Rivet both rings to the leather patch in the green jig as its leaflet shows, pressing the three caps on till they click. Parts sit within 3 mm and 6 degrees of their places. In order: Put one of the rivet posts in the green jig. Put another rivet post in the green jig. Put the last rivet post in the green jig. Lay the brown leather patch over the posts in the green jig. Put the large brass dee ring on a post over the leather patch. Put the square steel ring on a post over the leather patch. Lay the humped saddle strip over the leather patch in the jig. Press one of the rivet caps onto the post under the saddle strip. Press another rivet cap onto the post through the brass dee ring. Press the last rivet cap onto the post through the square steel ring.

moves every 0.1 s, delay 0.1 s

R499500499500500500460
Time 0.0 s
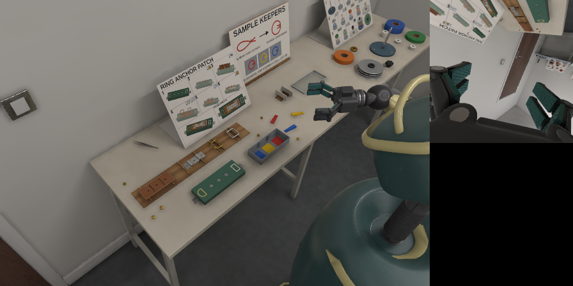C549 R580700469400507498502504400112e739730414

R496496500502500499460
R492491501505500499460
R481489502509500498460
R469491502514499496460
R460495503516499495460
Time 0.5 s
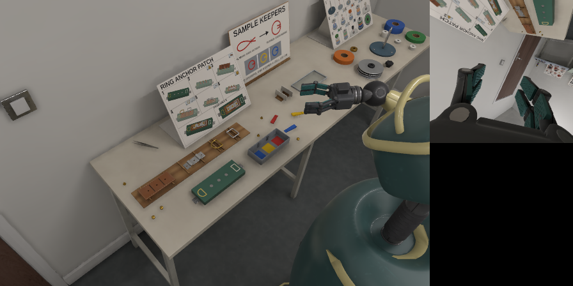C549 R572696470401511498504518402061e737721425

R457497503517499495460
R457497502518499495479
R458497502518498496500
R457498501518498495500
R456497502517498495500
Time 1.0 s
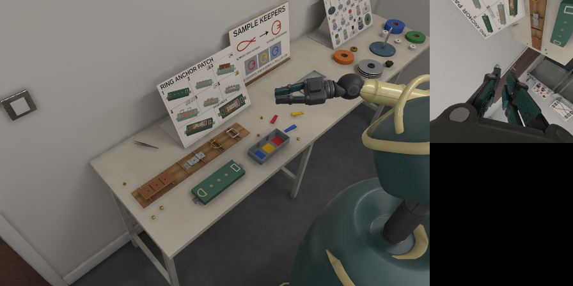C549 R549694471402519500510549414015e723699452

R456497501517498495500
R457496500518497495500
R456496500518497495500
R456496500517497495500
R455496499517497494500
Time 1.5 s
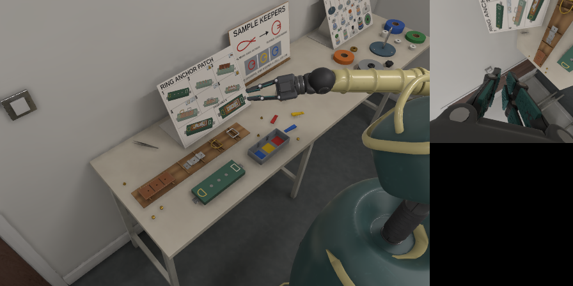C549 R524693471404528501520573435015e700684473

R456496498517496494500
R456496498517496495500
R456496497517495495500
R455498496517495494500
R455499495517495494500
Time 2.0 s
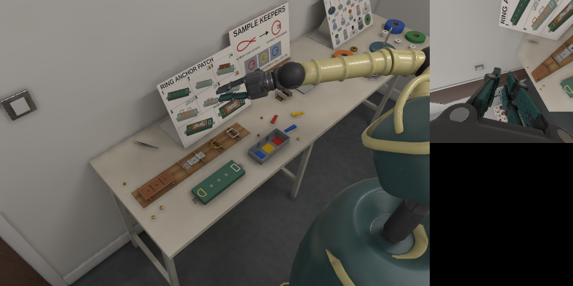C549 R499691469407537503533587464015e672669487

R456501494516495494500
R456502494516494495500
R456504494517494495500
R456507493516494494500
R457509492516493494500e447474501
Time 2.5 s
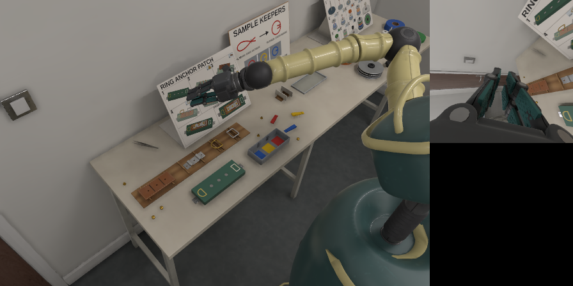C549 R475693465411545505545589497015e643656492

R457511491516493494500
R458513491516493494500
R459515491516492494500
R460517490515492494500
R461518489515492494500
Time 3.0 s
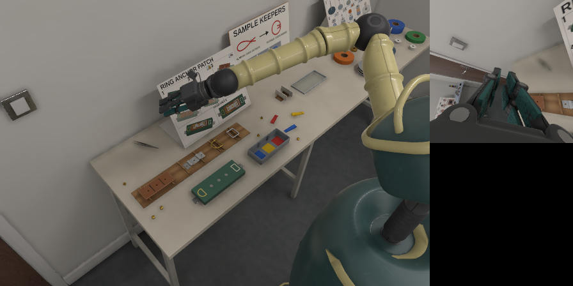C549 R451701460415553506552580530015e614644489

R462521490515492494500
R463523490515491494500
R464525490515491494500
R466527490514491494500
R468529489514490493500
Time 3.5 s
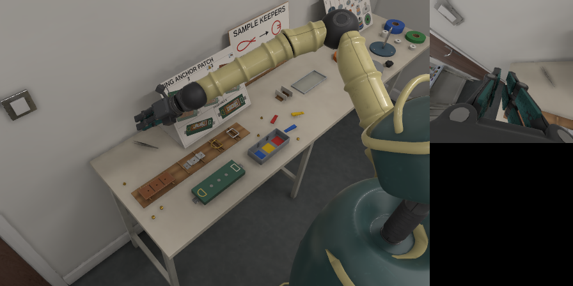C549 R431714454420560507551562560015e586638481

R469531490514490493500
R471532490514490494500
R473535491514490494500
R475536491513489494500
R477537491513489493500
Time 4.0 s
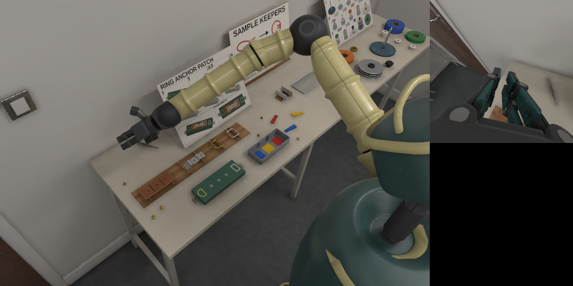C549 R415733448426567507542537583015e561637469

R481539492513489493500e459503474
R483541492512488494500e462506475
R486542494512488494500e464510476
R488542494512488494500
R491539494511489494500
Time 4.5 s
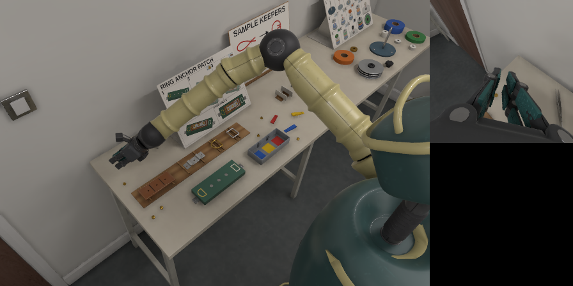C549 R406756444433574508524512596015e540641455

R494534495510490495500
R497527497507493496500
R499520499503497498500
R500511500501499499500
hold
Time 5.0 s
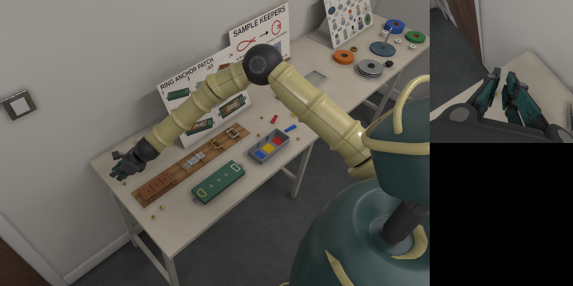C549 R404770442436577508513500599015e531647449

R500500500
hold
hold
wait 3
R500504499
R500510498
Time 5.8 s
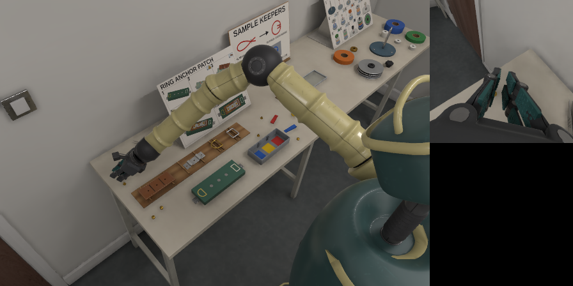C549 R404770442436577508514500599015e531648449

R500514498
R500514498
R501512498
R501508499
R500504499
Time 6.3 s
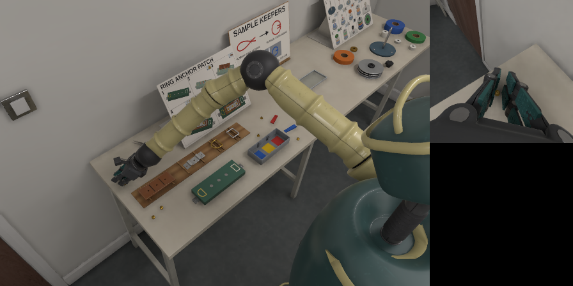C549 R404777441436577508514500599015e531654452

hold
hold
hold
R500500500500500500485
hold
